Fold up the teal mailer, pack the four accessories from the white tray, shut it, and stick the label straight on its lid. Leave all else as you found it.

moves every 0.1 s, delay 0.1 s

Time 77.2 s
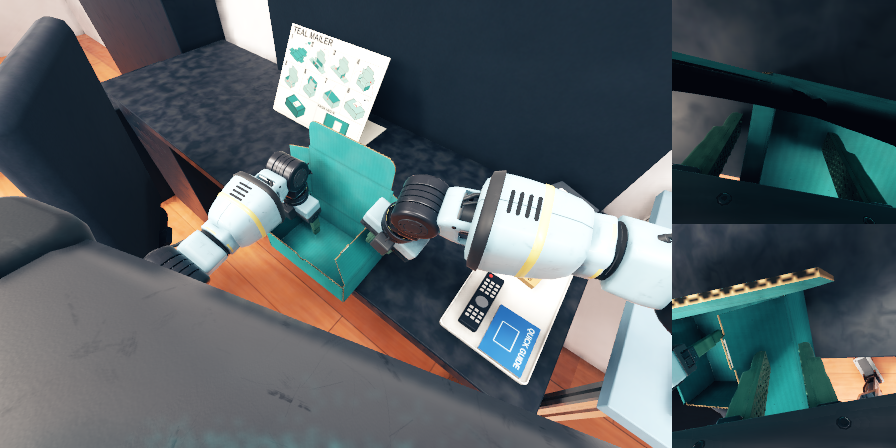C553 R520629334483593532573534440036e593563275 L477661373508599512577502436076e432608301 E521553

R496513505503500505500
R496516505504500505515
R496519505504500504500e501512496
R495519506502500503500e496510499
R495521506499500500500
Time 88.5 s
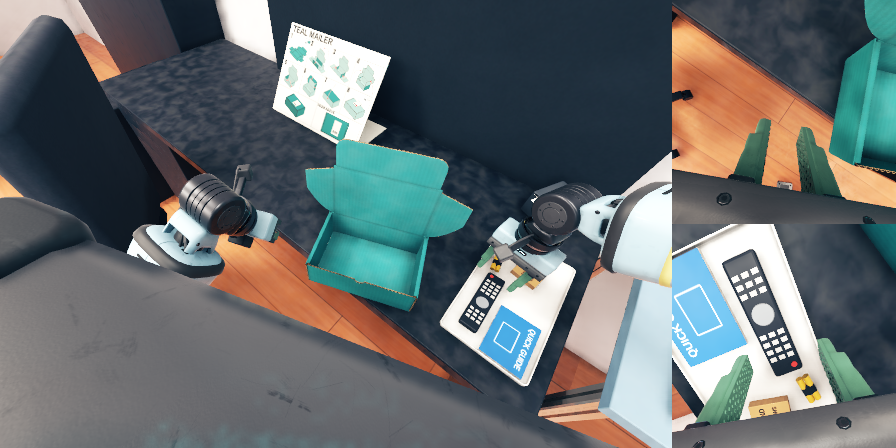C553 R586641322493600496433498574062e615551260 L461632343514591540594500467026e410619269 E521553

R506502500
hold
hold
R500500501500500499500
hold
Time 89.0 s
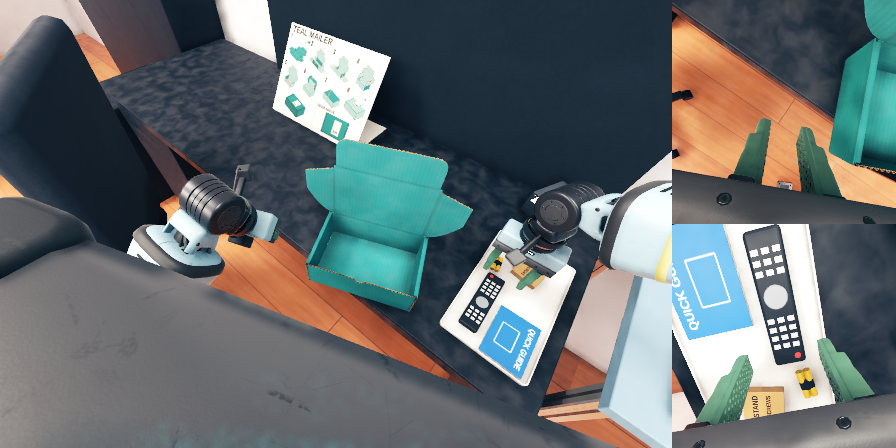C553 R590642322495600495425500566062e615552260 L461632343514591540594500467026e410619269 E521553

L499499499
hold
L499499499
hold
hold
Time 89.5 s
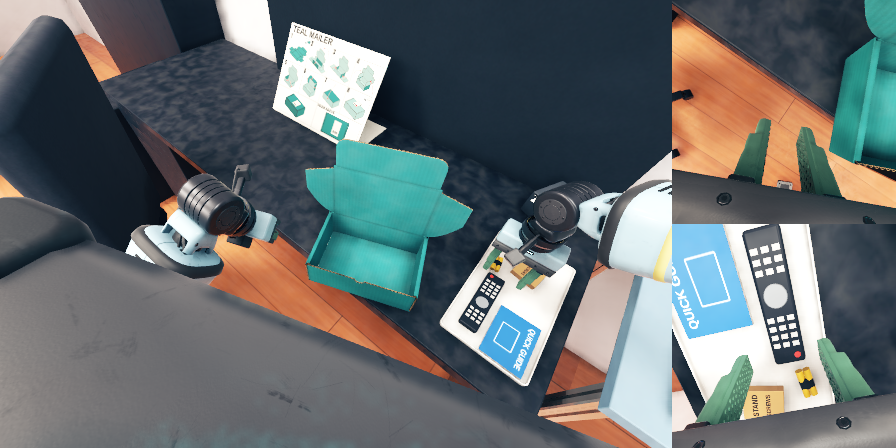C553 R590642323496600495425500566062e615552261 L461631343514591540594500467026e410619269 E521553

hold
R500508499500501500500
R499517498
R499527498500501500500
R499531498500502500500
R500528498
